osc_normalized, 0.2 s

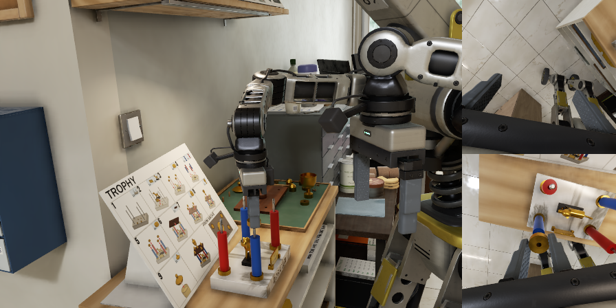R 459 30 172, 0 0 -100, -12 -99 0, 29. L 342 344 305, 0 0 -100, 0 -100 0, 110. Base. Camera 629 843 535, -15 -96 -25, -98 17 -6

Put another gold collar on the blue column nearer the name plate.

[-0.001, 0.001, -0.111, 0.000, 0.000, 0.000, 0.62, 0.000, 0.000, 0.000, 0.000, 0.000, 0.000, -1.00, 0.000, 0.000, 0.000]
